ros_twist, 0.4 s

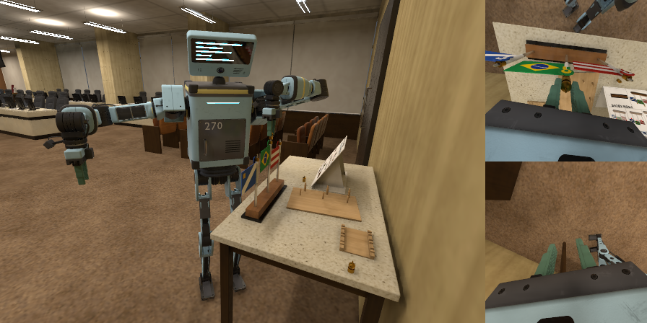R 356 -599 239, 0 0 -100, -100 -4 0, 38. L 295 184 362, 0 0 -100, -63 78 0, 19. Base. Camera 1283 -308 568, -90 32 -31, 33 94 2

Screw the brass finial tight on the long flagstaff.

right_twist: {linear: {x: 0.000, y: 0.000, z: 0.000}, angular: {x: 0.00, y: 0.00, z: 0.00}}
right_gripper: {position: 0.038}
left_twist: {linear: {x: -0.001, y: 0.000, z: 0.000}, angular: {x: 0.00, y: -0.01, z: -1.50}}
left_gripper: {position: 0.016}
cmd_vel: {linear: {x: 0.000, y: 0.000}, angular: {z: 0.000}}
